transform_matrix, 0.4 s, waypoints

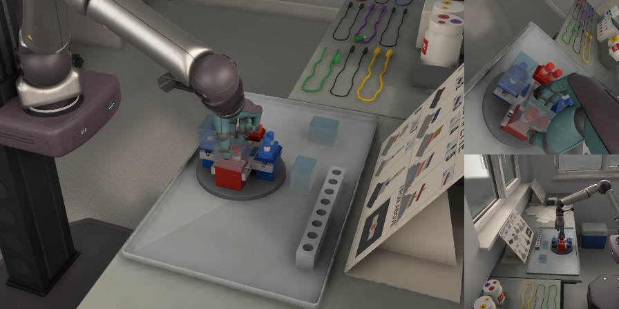R 526 -68 112, 0 0 -100, -3 100 -1, 34, tips 16 21 124, 23 71 125, 6 70 124, -10 43 56, -22 41 51. Base. Camera 882 -968 778, -30 76 -58, 93 36 -1
matrix: -1.000 -0.029 0.003 0.526 -0.029 1.000 -0.005 -0.068 -0.003 -0.005 -1.000 0.112; gripper: 0.034; thumb: 0.016 0.021 0.124; index: 0.023 0.071 0.125; middle: 0.006 0.070 0.124; ring: -0.010 0.043 0.056; little: -0.022 0.041 0.051
base: 0.000 0.000 0.000

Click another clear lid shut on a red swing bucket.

matrix: -1.000 -0.028 -0.003 0.526 -0.028 1.000 -0.007 -0.068 0.004 -0.007 -1.000 0.118; gripper: 0.020; thumb: 0.020 0.064 0.107; index: 0.021 0.048 0.118; middle: 0.005 0.050 0.117; little: -0.021 0.041 0.052
